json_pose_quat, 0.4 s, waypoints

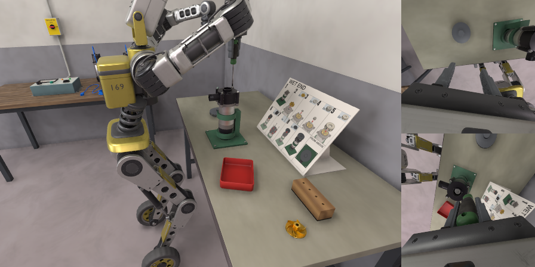R 425 -17 398, 0 0 -100, 90 45 0, 33. L 391 210 368, 0 -1 -100, -45 -89 0, 58. Base. Camera -27 -910 565, 27 83 -49, 95 -32 -2
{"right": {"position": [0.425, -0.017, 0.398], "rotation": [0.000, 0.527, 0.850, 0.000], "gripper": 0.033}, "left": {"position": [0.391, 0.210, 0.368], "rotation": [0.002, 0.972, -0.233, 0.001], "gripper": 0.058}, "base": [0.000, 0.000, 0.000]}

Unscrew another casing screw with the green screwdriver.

{"right": {"position": [0.425, -0.018, 0.393], "rotation": [0.000, 0.088, 0.996, -0.002], "gripper": 0.023}, "left": {"position": [0.391, 0.209, 0.367], "rotation": [-0.001, 0.974, -0.228, 0.001]}}
